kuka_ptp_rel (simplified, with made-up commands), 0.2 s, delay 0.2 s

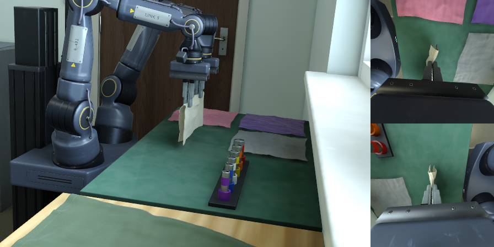R joints -77 26 -68 94 4 79 -81, 397 -120 916, 0 0 -100, -100 0 0, 2. L joints -19 23 23 89 -24 84 -44, 398 41 915, 0 0 -100, 100 -1 0, 2. Torso joints 312. Base. Camera 678 -1469 1206, -20 95 -25, 97 22 6

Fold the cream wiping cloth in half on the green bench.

R: PTP_REL {A1 2.43, A2 -1.06, A3 -0.10, A4 -0.56, A5 -1.07, A6 0.11, A7 -2.25}
R: GRIP(0.6)
L: PTP_REL {A1 -2.03, A2 3.05, A3 0.05, A4 -3.20, A5 -0.64, A6 0.78, A7 1.64}
L: GRIP(0.9)
